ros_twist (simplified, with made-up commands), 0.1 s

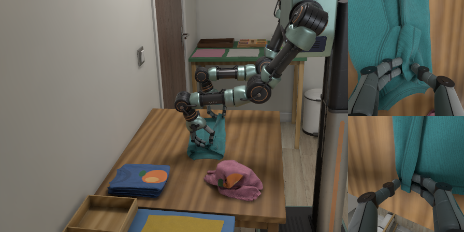R 416 -178 32, -37 3 -93, 93 1 -37, 19, tips 0 -19 145, 12 16 146, -12 17 146. L 470 140 35, -38 -17 -91, -92 19 35, 18, tips 0 19 145, 12 -15 146, -12 -18 146. Base. Camera 360 1738 861, 14 -91 -39, -99 -12 -7

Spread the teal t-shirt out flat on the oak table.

right_twist: {linear: {x: 0.005, y: 0.000, z: 0.002}, angular: {x: 0.00, y: 0.00, z: 0.00}}
right_gripper: {position: 0.034}
right_thumb: {thumb_x: 0.000, thumb_y: 0.010, thumb_z: -0.004}
right_index: {index_x: 0.000, index_y: -0.016, index_z: -0.001}
right_middle: {middle_x: 0.000, middle_y: 0.000, middle_z: 0.000}
left_twist: {linear: {x: 0.004, y: -0.003, z: 0.007}, angular: {x: 0.00, y: 0.00, z: 0.00}}
left_gripper: {position: 0.034}
left_thumb: {thumb_x: 0.000, thumb_y: 0.000, thumb_z: 0.000}
left_index: {index_x: 0.000, index_y: 0.014, index_z: 0.002}
left_middle: {middle_x: 0.000, middle_y: 0.009, middle_z: 0.002}
cmd_vel: {linear: {x: 0.000, y: 0.000}, angular: {z: 0.00}}
